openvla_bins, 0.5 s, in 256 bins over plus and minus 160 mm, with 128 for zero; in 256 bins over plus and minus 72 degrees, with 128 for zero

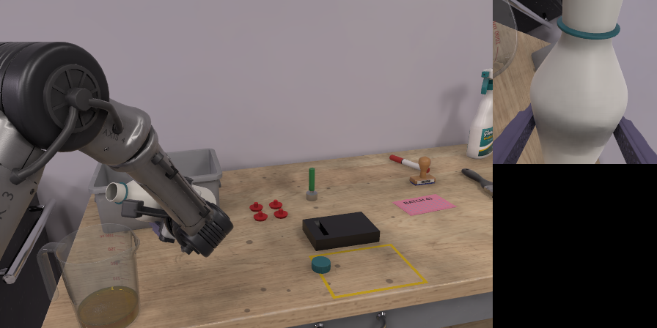R -153 65 763, -42 -8 91, 27 -96 4, 77. Camera 487, -5 -93 -36

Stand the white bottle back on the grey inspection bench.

145 132 136 102 121 148 210
